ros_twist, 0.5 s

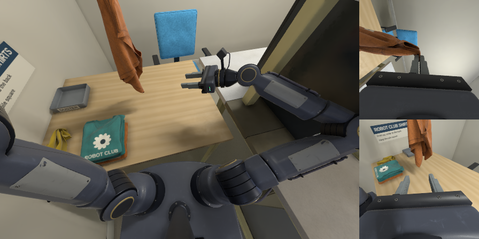R 438 -69 246, 36 87 -33, 92 -38 0, 51. L 541 153 589, 93 -4 -38, 38 -2 93, 3. Base. Head -5 58. Camera 41 -7 585, 53 -4 -85, -9 -100 0

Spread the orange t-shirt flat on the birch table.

right_twist: {linear: {x: 0.110, y: 0.082, z: 0.007}, angular: {x: 0.04, y: 0.00, z: 0.32}}
right_gripper: {position: 0.051}
left_twist: {linear: {x: -0.001, y: 0.000, z: 0.000}, angular: {x: 0.00, y: 0.00, z: 0.00}}
left_gripper: {position: 0.000}
cmd_vel: {linear: {x: 0.000, y: 0.000}, angular: {z: 0.000}}
head: {pan: 0.00, tilt: 0.00}
